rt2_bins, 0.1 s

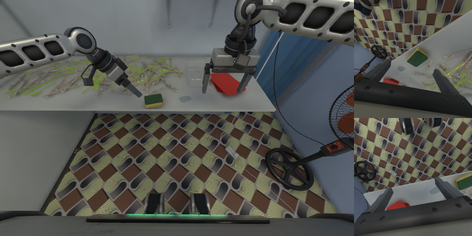R 441 -151 212, 0 0 -100, 0 100 0, 110. L 525 192 152, 19 -38 -90, 79 60 -9, 110. Camera 115 1 466, 62 0 -79, 1 -100 0

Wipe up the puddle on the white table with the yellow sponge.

0 128 128 128 128 128 128 0 137 127 118 124 123 113 0
